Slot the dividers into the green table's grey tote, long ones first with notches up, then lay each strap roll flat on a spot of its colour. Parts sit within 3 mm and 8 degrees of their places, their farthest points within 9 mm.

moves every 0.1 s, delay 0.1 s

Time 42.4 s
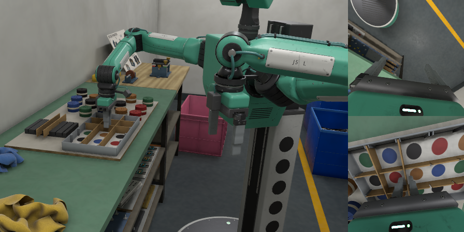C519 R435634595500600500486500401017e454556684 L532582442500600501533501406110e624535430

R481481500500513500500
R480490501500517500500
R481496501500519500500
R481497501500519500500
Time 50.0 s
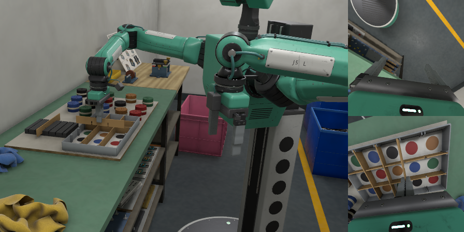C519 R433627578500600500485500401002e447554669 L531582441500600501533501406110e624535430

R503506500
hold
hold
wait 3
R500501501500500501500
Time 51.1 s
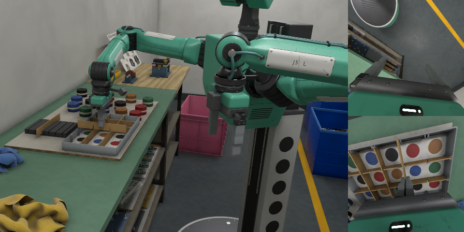C519 R434630578499600501487501401002e447555668 L532582441500600501533501406110e624535430

R500506501
R500507501
R501510501
R501514501
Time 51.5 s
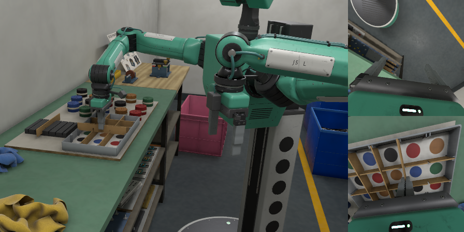C519 R433633578499600500487500401002e447557668 L532582441500600501533501406110e624535430

R501517502
R501515502
R501511501
R501507501
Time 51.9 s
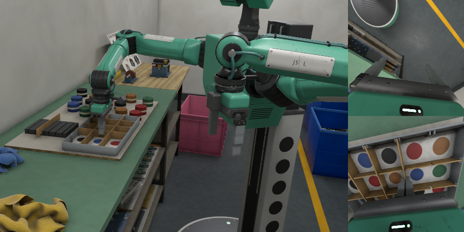C519 R434639578499600500487500401002e446560667 L532582441500600501533501406110e624535430

hold
hold
R501502502500500500515
R501500502
hold
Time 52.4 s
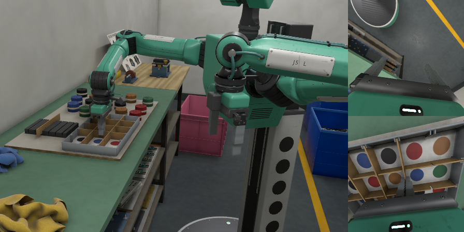C519 R434639578499600501487501401017e446560667 L532582441500600501533501406110e624535430

R500497501
R501491501
R499484501499501500500
R492477504499504500500e502487503
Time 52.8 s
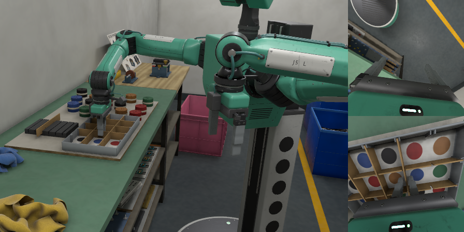C519 R434637578499600500487500401017e447558668 L532582441500600501533501406110e624535430

R484474506500508500500
R479480507500513500500
R478489508500517500500
R478496508500518500500
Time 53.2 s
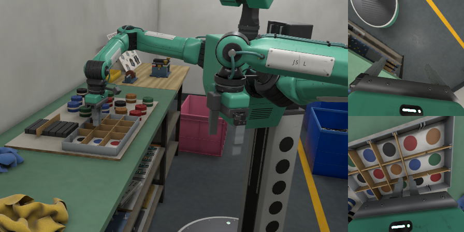C519 R426628580499600500472500404017e448554669 L532582441500600501533501406110e624535430

R479498508500519500500
R480499507500519501500
R480499507500519501500
R480499507500518500500
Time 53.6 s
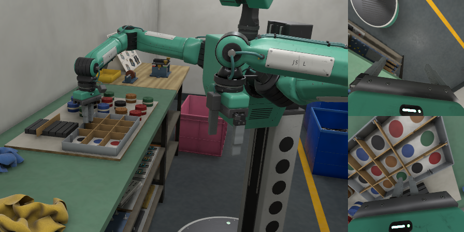C519 R417627582499600500447500415017e447555669 L531582441500600501533501406110e624535430

R480499508500518500500
R480500507500518500500
R479499507500519501500
R479499507500519501500
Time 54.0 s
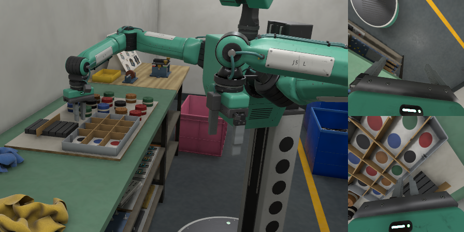C519 R408628585500600501426500433017e447556668 L531582441500600501533501406110e624535430

R479499507500519500500e498499494
R480499507500519500500e498499494
R480499507500519501500e498500494
R480500508500518501500e498501494
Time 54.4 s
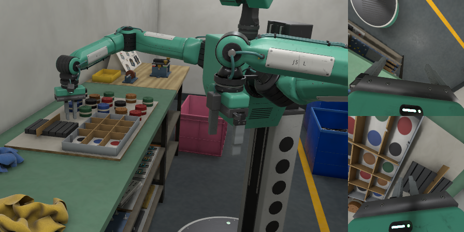C519 R399627588500600501410500457017e446555666 L531582441500600501533501406110e624535430

R480499508499518500500
R480498507499518500500
R479499507500519500500
R480500507500519500500
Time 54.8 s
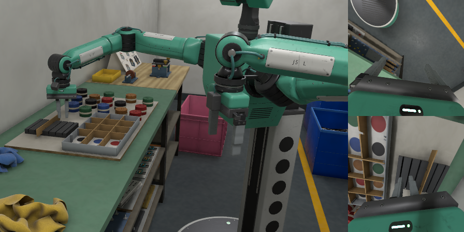C519 R390627590500600501402500483017e445556663 L531582441500600501533501406110e624535430

R479500507500518501500
R476501508500516501500
R475503509500514500500
R481505508500509500500
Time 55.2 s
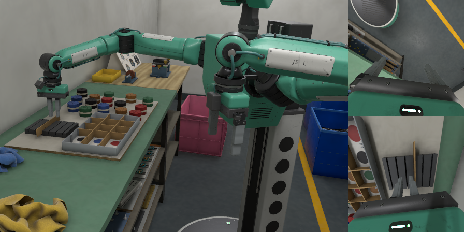C519 R380628593500600501400500509017e444558658 L532582441500600501533501406110e624535430

R489505504
R496503503
hold
hold
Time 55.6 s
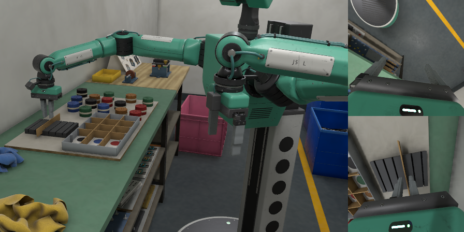C519 R375630595500600501401500514017e443559657 L531582441500600501533501406110e624535430

hold
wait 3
R501503500
R501508500
R502513500
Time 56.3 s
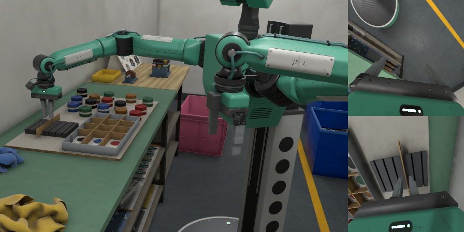C519 R375631594500600501401500514017e443560656 L532582441500600501533501406110e624535430

R501514500
R501511500
R501507501
R501504501
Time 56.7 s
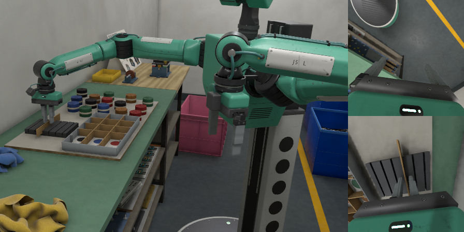C519 R375636594500600501401500514017e443562656 L531582441500600501533501406110e624535430

hold
hold
R501499501500499500483
hold
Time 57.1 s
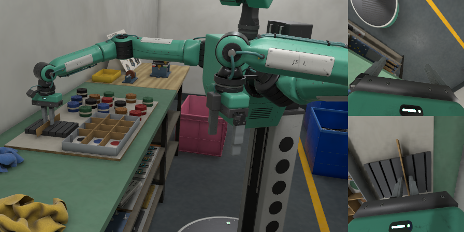C519 R375637594500600501401500514015e443563656 L531582441500600501533501406110e624535430

hold
hold
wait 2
R501492500
R502482500
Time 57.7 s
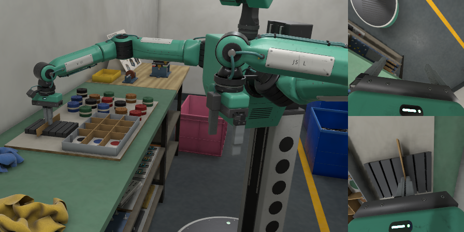C519 R376637594500600501401500513002e443562656 L531582441500600501533501406110e624535430

R506470497500499500500
R513465494500496500500
R519472490500490500500e502484504
R524485488500485500500e501489503
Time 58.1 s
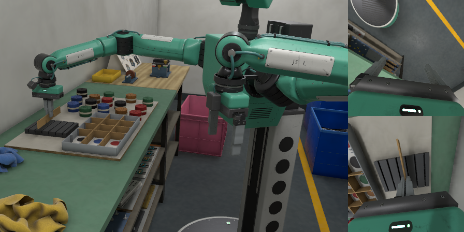C519 R379625592499600501400499508002e444555658 L531582441500600501533501406110e624535430

R524494486500482500500
R522497487499481500500
R522499488499481499500
R522500489500481499500
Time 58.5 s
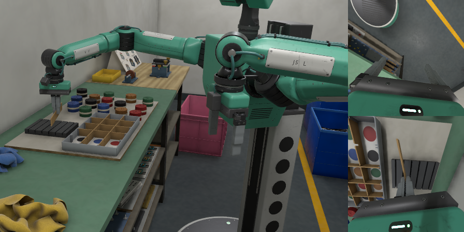C519 R389623586499600500402499482002e445554660 L531582441500600501533501406110e624535430

R522500488500481500500
R521499488500481500500
R522499488500481500500
R522499488500481500500
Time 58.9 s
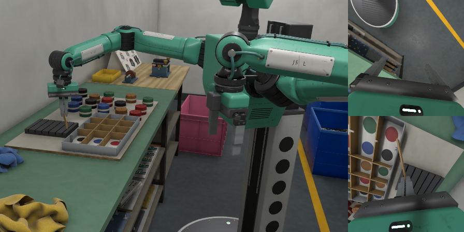C519 R398623581499600501411500455002e445554661 L531582441500600501533501406110e624535430

R521499488499481499500
R521499488499480499500
R522500489500481500500e499496495
R522499488500481500500e499497495
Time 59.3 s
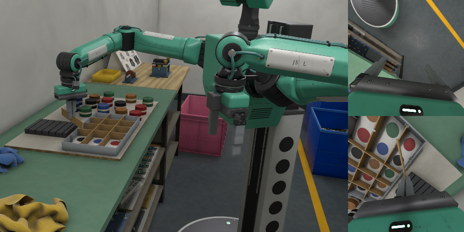C519 R407623575500600500428500431002e445553660 L531582441500600501533501406110e624535430

R522499488500481500500e498500493
R521499488500481500500e498501493
R521500488500481500500e498500492
R522500488500481499500
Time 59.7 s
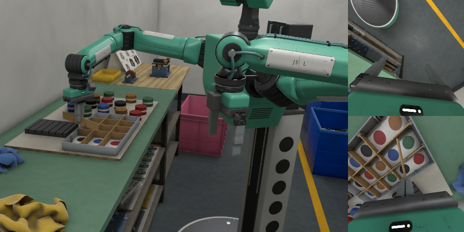C519 R416623570500600500450500413002e444553658 L531582441500600501533501406110e624535430

R522500489499481499500
R522501488499481500500
R523506487500483500500
R524510487500486500500
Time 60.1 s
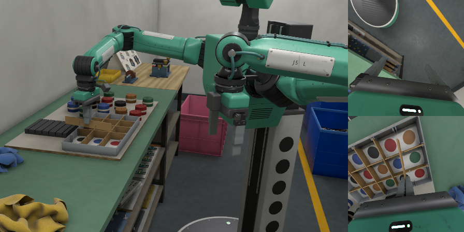C519 R425623564500600500476500403002e443553654 L532582441500600501533501406110e624535430

R517512491500492500500
R508511497
R503506500
R501502501
